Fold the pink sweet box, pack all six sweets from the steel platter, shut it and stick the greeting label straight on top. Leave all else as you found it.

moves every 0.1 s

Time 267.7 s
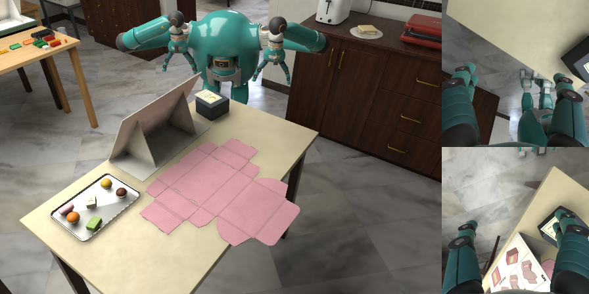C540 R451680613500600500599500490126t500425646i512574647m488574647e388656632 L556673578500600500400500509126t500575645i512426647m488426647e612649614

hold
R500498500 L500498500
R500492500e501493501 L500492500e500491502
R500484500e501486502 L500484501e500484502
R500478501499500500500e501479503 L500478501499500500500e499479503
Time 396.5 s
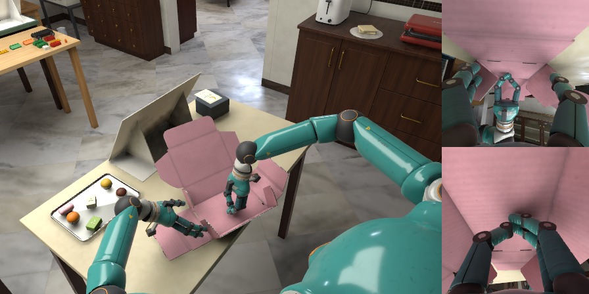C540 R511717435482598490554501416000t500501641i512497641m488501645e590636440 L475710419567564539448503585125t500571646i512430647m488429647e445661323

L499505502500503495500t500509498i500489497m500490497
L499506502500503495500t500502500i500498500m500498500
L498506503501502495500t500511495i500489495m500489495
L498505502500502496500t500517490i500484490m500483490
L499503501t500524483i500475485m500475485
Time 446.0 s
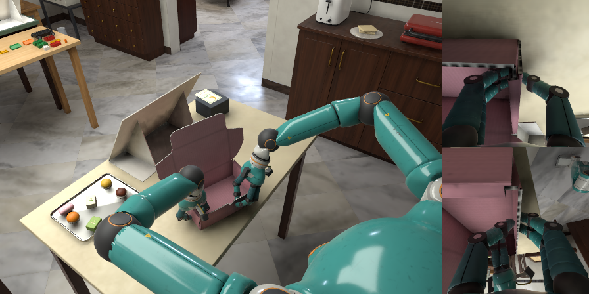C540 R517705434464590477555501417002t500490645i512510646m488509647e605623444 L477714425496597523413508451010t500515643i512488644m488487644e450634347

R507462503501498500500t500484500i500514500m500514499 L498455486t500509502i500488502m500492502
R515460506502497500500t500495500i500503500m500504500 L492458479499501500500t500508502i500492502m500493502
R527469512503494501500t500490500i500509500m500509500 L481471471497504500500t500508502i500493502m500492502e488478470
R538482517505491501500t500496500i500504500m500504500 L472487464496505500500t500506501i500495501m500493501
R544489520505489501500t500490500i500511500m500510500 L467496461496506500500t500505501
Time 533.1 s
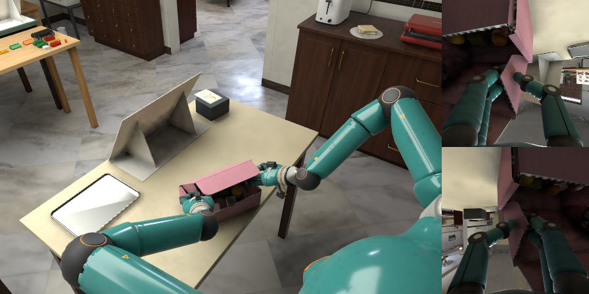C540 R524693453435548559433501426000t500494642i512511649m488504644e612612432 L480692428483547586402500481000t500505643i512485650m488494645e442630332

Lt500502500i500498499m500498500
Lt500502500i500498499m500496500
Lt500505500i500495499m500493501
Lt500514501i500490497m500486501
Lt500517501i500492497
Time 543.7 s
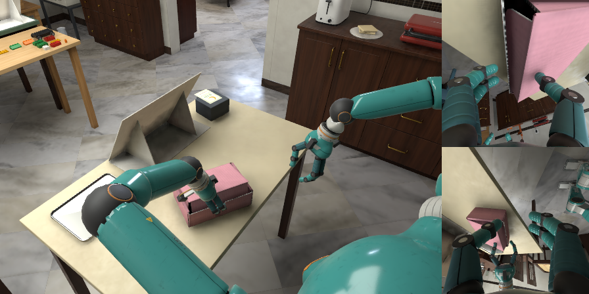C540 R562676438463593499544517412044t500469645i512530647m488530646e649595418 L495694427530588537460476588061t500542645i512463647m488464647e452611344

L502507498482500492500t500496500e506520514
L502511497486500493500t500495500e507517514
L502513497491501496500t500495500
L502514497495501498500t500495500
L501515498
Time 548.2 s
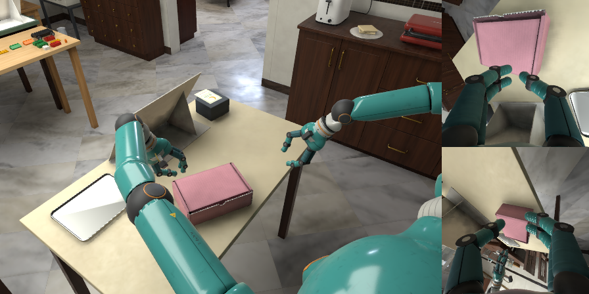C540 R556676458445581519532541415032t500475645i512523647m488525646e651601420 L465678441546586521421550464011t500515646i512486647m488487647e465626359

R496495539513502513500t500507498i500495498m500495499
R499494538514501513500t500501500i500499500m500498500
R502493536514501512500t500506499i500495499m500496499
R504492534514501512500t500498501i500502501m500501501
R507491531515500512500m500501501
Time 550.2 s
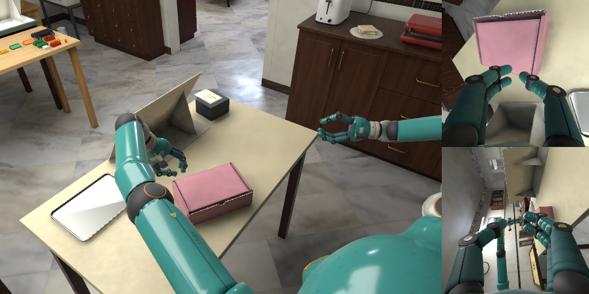C540 R592666480401504515504600501027t500477645i512522646m488522647e667619415 L465678441546586521421550464011t500515646i512486647m488487647e465626359

R536513467504483498500e506504496
R537512466503483497500e506503496
R538511466501483496500e505501496
R538510467499484496500e503500497
R538509467498484496500
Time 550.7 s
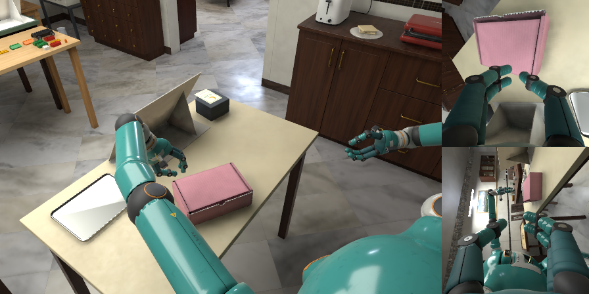C540 R612673460402510485509599506027t500477645i512522646m488522647e670620412 L465679441546586521421550464011t500515646i512486647m488487647e465626359

R539507467497484495500
R529505476497489496500
R512502490
L500500500
R499500501500499500500
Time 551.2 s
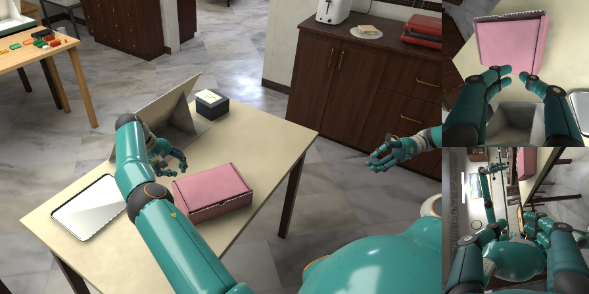C540 R624675449406514469513599504027t500477645i512522646m488522647e672620411 L465679441546586521421550464011t500515646i512486647m488487647e465626359

hold
R500500500
hold
B500498500
B501496501
B502495502
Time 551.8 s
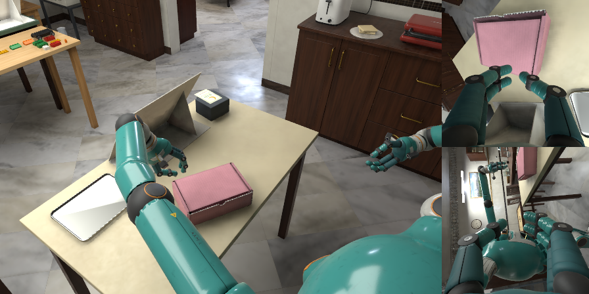C540 R624675450406514469513599505027t500477645i512522646m488522647e672620412 L465678441546586521421550464011t500515646i512486647m488487647e465626359

B502493502
B502491502
B502490503
B503488503
B504486504
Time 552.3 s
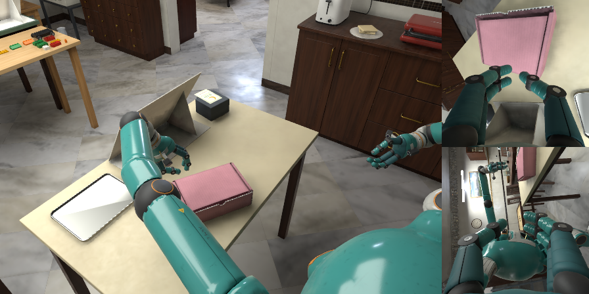C540 R627675454406514468513599505027t500477645i512522646m488522647e675620416 L468678443545586521422550464011t500515646i512486647m488487647e469626362

B504485504
B504484505
B505482505
B505480505
B506478505
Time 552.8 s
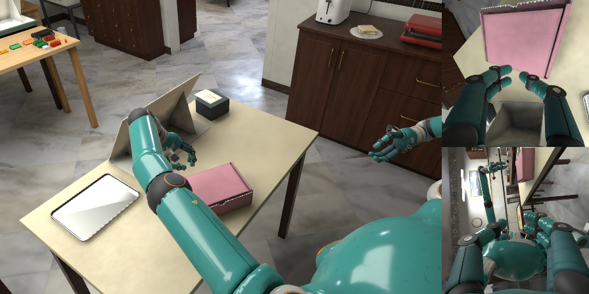C540 R631675462407514466513599505027t500477645i512522646m488522647e680620425 L472678449545586522422550462011t500515646i512486647m488487647e474626367

B506477506
B506476507
B507475507
B507473507
B507472508
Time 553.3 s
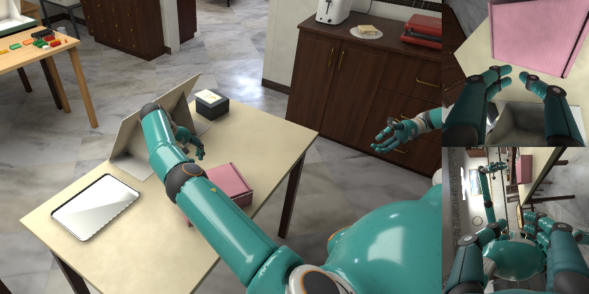C540 R637675473408514464513599505027t500477645i512522646m488522647e687620438 L479678456545586523423550460011t500515646i512486647m488487647e483626375

B508471508
B508469508
B508468509
B509467509
B509467509
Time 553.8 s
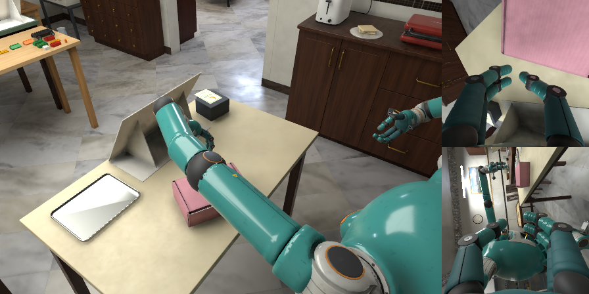C540 R644675488409514461513599506027t500477645i512522646m488522647e695620454 L487678466544586525425550458011t500515646i512486647m488487647e493626384

B509466509
B509465510
B510464510
B510463510
B510462510
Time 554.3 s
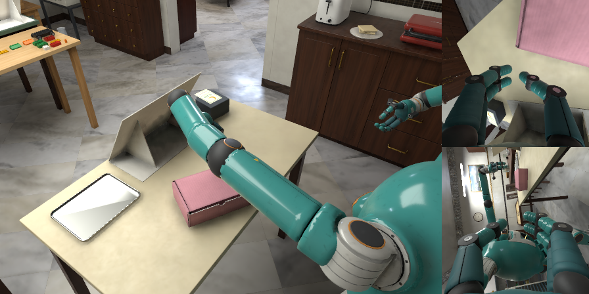C540 R652675505411514457513599506027t500477645i512522646m488522647e704620473 L495678477543586526426550455011t500515646i512486647m488487647e505626395

B510461511
B510461511
B510461510
B511461510
B511460511
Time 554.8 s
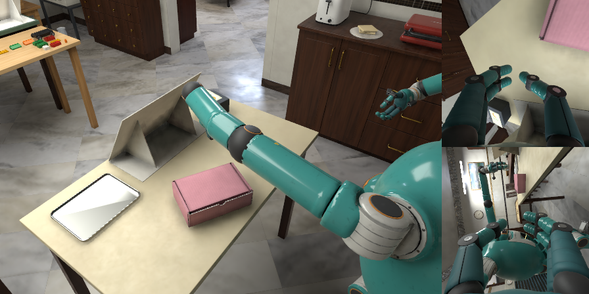C540 R659675524413514454512599507027t500477645i512522646m488522647e712620494 L504678489542586528428550452011t500515646i512486647m488487647e517626409

B511460511
B511460511
B511460511
B510460511
B510459511
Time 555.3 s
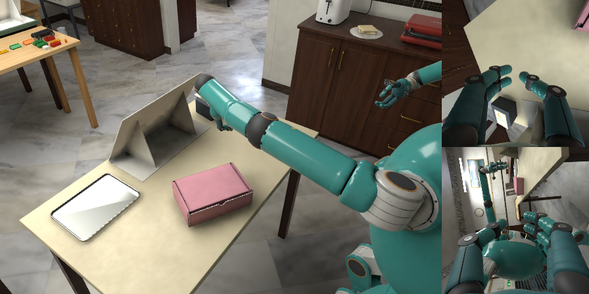C540 R666675544415514450512599507027t500477645i512522646m488522647e720620516 L512679503540586530430550449011t500515646i512486647m488487647e529626422

B511459511
B511460511
B511461511
B511461511
B510461511
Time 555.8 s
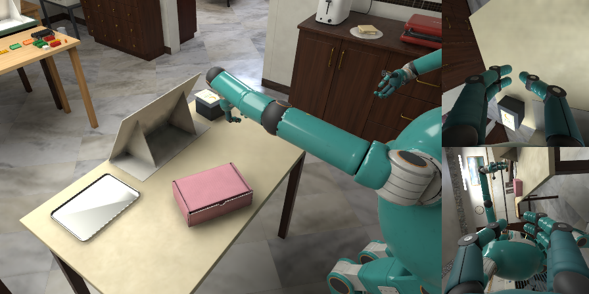C540 R672675564417514446512599508027t500477645i512522646m488522647e727620538 L520678516539586532433550446011t500515646i512486647m488487647e540626437

B510461510
B510462510
B510462510
B510463510
B509464510
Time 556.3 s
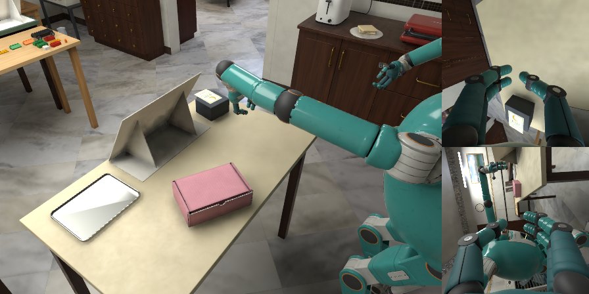C540 R677675583419514443511599508027t500477645i512522646m488522647e734620560 L527678530538586533435550443011t500515646i512486647m488487647e550626451

B509465510
B509466509
B509467509
B509468509
B508469509
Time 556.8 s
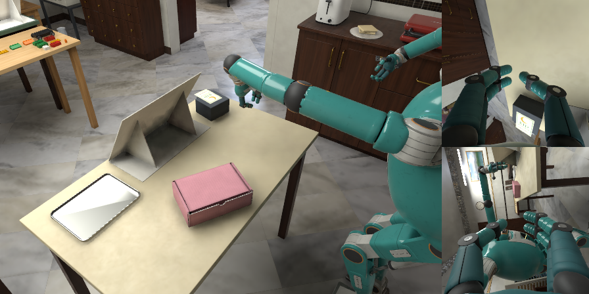C540 R681675600421514440511599509027t500477645i512522646m488522647e738620579 L533678541537586534437550441011t500515646i512486647m488487647e558626464

B508470508
B508471508
B507472507
B507474507
B507475507
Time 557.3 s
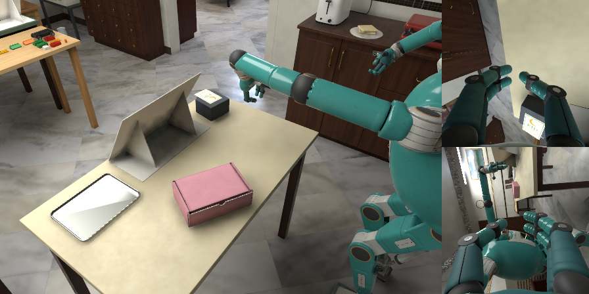C540 R683675615423514438511599509027t500477645i512522646m488522647e741620595 L537678552536586535438550439011t500515646i512486647m488487647e565626475

B506476507
B505478506
B505479505
B505480505
B505482505
